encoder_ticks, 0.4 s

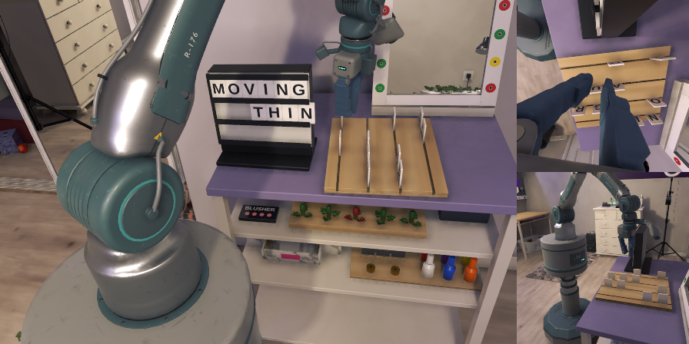R joints 4 37 92 6 52 78, 623 -24 158, 0 8 -100, 100 6 1, 18. Torso joints 162. Camera -179 -437 638, 60 54 -58, 61 -79 -11
2096,2464,3096,2116,2634,2940,18,162

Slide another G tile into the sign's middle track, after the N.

2132,2472,3086,2111,2624,3100,18,162
